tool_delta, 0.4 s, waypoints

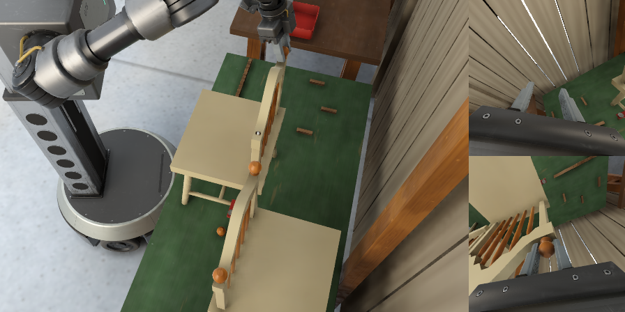R 135 842 814, 28 95 -14, 45 0 89, 28. L 152 893 1036, 87 42 -26, -48 64 -60, 50. Base. Camera 1375, 1 86 51, 100 -1 0

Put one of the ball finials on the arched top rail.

R500499500506500519510 L500500500 B500500500
